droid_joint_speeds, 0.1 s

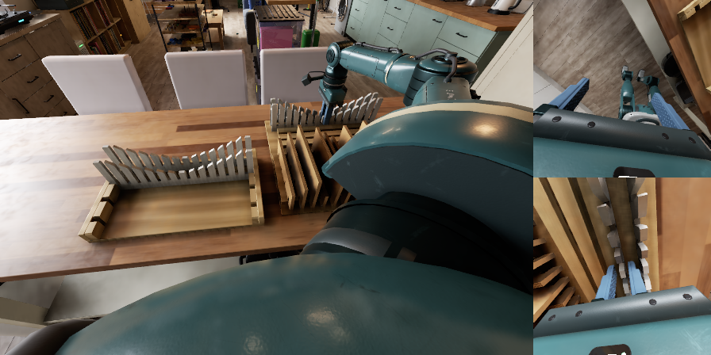R joints 69 79 -76 56 90 -82 -74, 390 -667 46, 0 0 -100, 78 -63 0, 22. L joints 125 63 -90 123 121 -106 65, 318 243 295, 0 0 -100, 0 -100 0, 110. Torso joints 459. Base. Head -46 49. Camera 84 -56 469, 46 -47 -75, -72 -70 0

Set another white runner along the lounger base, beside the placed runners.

[-0.01, 0.00, 0.00, -0.01, 0.01, 0.01, -0.01, 1.00, 0.00, 0.00, 0.00, 0.00, 0.00, 0.00, 0.00, 0.00, 0.000, 0.000, 0.000, 0.00, 0.00, 0.00]
